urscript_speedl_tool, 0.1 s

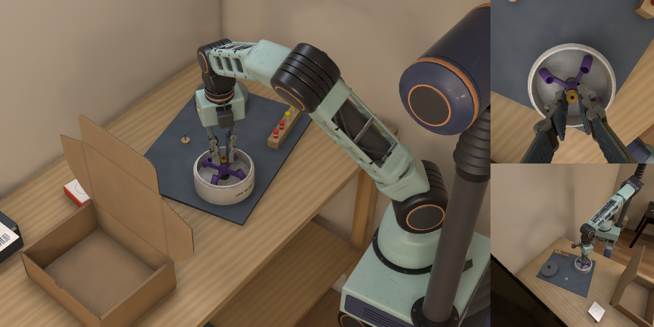R -65 1312 1336, 1 100 1, 96 -1 28, 17. Base. Camera 1418, -1 71 71, 100 1 0

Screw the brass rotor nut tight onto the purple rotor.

speedl(in_tool([-0.001, -0.001, -0.005, -0.02, -0.02, 2.00]), a=5)
rq_move(255)
set_base([0.000, 0.000, 0.00])
